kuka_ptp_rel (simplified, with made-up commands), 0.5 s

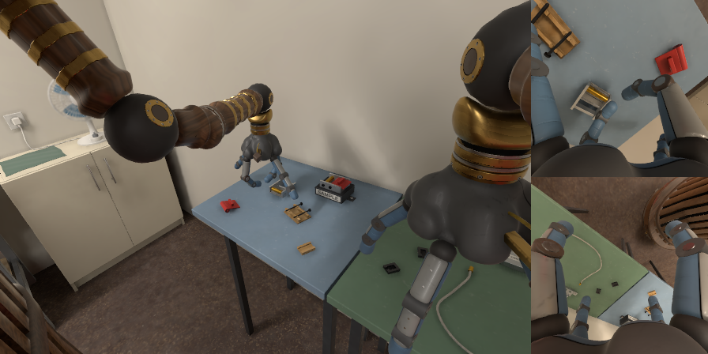R joints 92 54 -116 125 46 -92 -49, 443 -346 200, 0 0 -100, 0 100 0, 195, tips 0 -110 179, 109 0 179, 0 109 179, -109 0 179. L joints -59 32 90 86 -34 -90 -27, 590 231 52, -8 0 -100, -100 -2 8, 18, tips 0 19 163, 146 0 157, 0 -19 163, -146 0 158. Torso joints 618. Camera 136 -396 529, 52 69 -50, 76 -64 -10

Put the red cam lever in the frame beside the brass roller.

R: PTP_REL {A1 0.00, A2 0.01, A3 0.04, A4 -0.09, A5 0.06, A6 0.05, A7 -0.08}
L: PTP_REL {A1 -4.83, A2 -6.60, A3 0.79, A4 4.54, A5 0.07, A6 -9.78, A7 -10.46}
L: GRIP(18.1)
